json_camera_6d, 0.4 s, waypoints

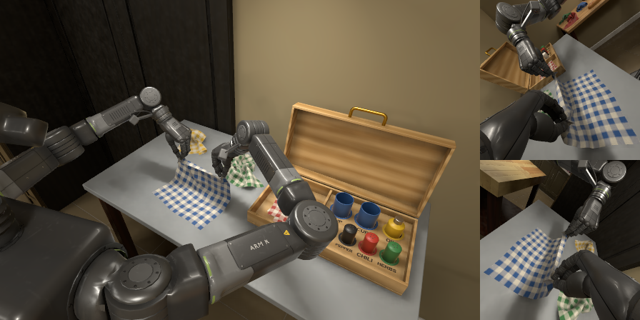R -54 45 907, 1 79 62, -77 -39 51, 0, tips 17 45 125, 24 55 125, 7 48 126, -10 43 56, -22 42 51. L -217 -17 991, 1 79 62, -89 -28 37, 0, tips 17 -41 124, 23 -56 124, 6 -50 127, -10 -43 56, -22 -42 51. Base. Camera 724, -1 -79 -62
{"right": {"position": [-0.054, 0.045, 0.907], "rotation": [-0.639, 0.481, -0.600, -0.769, -0.389, 0.506], "gripper": 0.000, "thumb": [0.017, 0.045, 0.125], "index": [0.024, 0.055, 0.125], "middle": [0.007, 0.048, 0.126], "ring": [-0.010, 0.043, 0.056], "little": [-0.022, 0.042, 0.051]}, "left": {"position": [-0.217, -0.017, 0.991], "rotation": [-0.462, 0.552, -0.694, -0.887, -0.276, 0.371], "gripper": 0.000, "thumb": [0.017, -0.041, 0.124], "index": [0.023, -0.056, 0.124], "middle": [0.006, -0.050, 0.127], "ring": [-0.010, -0.043, 0.056], "little": [-0.022, -0.042, 0.051]}, "base": [0.000, 0.000, 0.000]}

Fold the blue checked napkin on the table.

{"right": {"position": [-0.068, 0.060, 0.905], "rotation": [-0.666, 0.466, -0.583, -0.746, -0.407, 0.527], "gripper": 0.000, "thumb": [0.016, 0.056, 0.121], "index": [0.022, 0.050, 0.124], "middle": [0.006, 0.042, 0.122], "ring": [-0.010, 0.043, 0.056], "little": [-0.021, 0.041, 0.051]}, "left": {"position": [-0.230, -0.005, 0.993], "rotation": [-0.497, 0.539, -0.680, -0.868, -0.299, 0.397], "gripper": 0.000, "thumb": [0.016, -0.050, 0.120], "index": [0.022, -0.055, 0.124], "middle": [0.005, -0.042, 0.123], "ring": [-0.010, -0.042, 0.056], "little": [-0.022, -0.042, 0.051]}, "base": [0.000, 0.000, 0.000]}
